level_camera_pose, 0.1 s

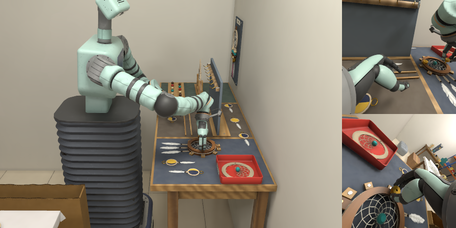R 144 753 1265, 0 100 -1, -18 -1 -98, 17, tips 13 24 104, 20 53 105, 5 53 105. L 29 719 1524, 18 67 -72, -97 0 -24, 20, tips 13 -17 105, 13 -62 105, 5 -36 62. Base. Camera 798, 0 42 91, 100 0 0
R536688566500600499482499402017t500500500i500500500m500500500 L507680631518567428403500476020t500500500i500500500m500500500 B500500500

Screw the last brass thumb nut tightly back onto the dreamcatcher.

R536688566500600499482499402002t501515495i499492497m500492497
